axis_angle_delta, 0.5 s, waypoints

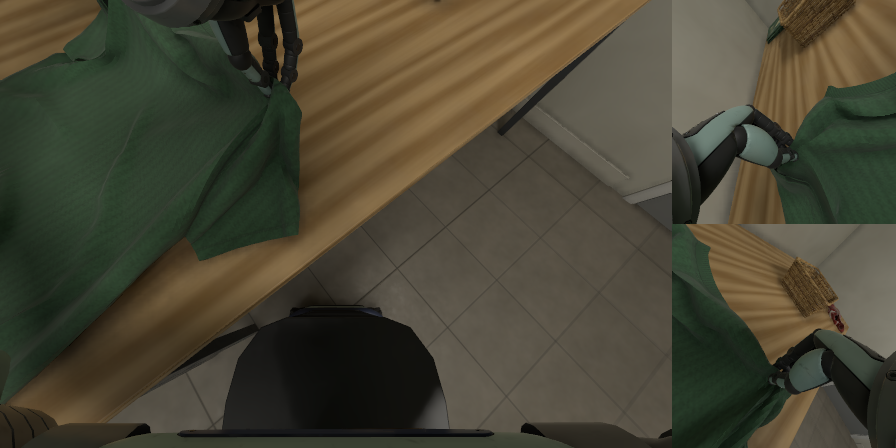R 489 64 112, 0 0 -100, 85 -53 0, 0, tips 14 30 104, 18 42 106, 3 41 106. L 697 307 111, 0 0 -100, -91 42 0, 1, tips 11 -30 105, 18 -43 106, 3 -43 107. Base. Head 0 48. Camera 282 2 291, 29 0 -96, 0 -100 0

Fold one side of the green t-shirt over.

right position: 0.1 -1.8 3.3; rotation: -0.04 0.05 1.00 8.0; thumb: 0.4 3.6 -2.0; index: -0.5 -2.5 -1.5; middle: 0.2 -1.4 -0.9
left position: -4.0 2.8 3.3; rotation: -0.02 0.02 1.00 5.7; gripper: 0.0; thumb: 0.6 -3.8 -2.2; index: -0.3 2.4 -1.4; middle: 0.2 1.7 -1.0
base: 0.0 0.0 0.0
